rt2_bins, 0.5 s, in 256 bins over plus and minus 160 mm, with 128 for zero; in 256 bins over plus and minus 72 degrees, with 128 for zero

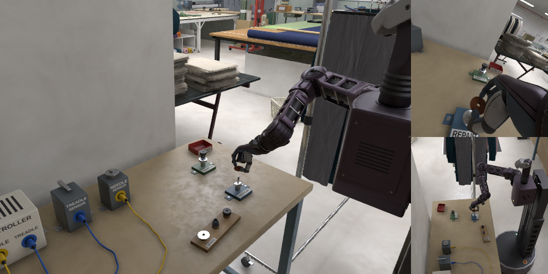R 457 -51 96, 12 30 -95, 94 -35 0, 17, tips 14 18 91, 14 58 93, 5 37 55, -8 34 50, -18 33 45. Base. Camera -49 740 667, 57 -69 -44, -76 -64 2

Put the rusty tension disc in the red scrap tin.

0 204 90 140 128 120 122 248 128 128 128 128 128 128 128 129 127 127 129 127 128 130 127 128 128 128
